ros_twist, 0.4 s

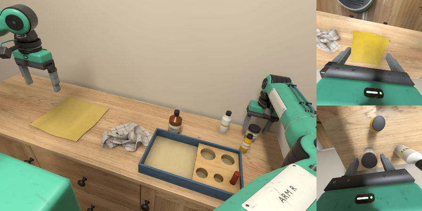R 748 -506 62, -1 0 -100, 0 100 0, 68. L 480 273 226, 0 0 -100, 0 100 0, 110. Base. Camera 71 -267 561, 78 22 -58, 32 -95 7

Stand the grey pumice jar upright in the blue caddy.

right_twist: {linear: {x: 0.001, y: 0.000, z: -0.001}, angular: {x: 0.00, y: -0.01, z: 0.00}}
right_gripper: {position: 0.061}
left_twist: {linear: {x: 0.000, y: 0.000, z: 0.000}, angular: {x: 0.00, y: 0.00, z: 0.00}}
left_gripper: {position: 0.110}
cmd_vel: {linear: {x: 0.000, y: 0.000}, angular: {z: 0.000}}
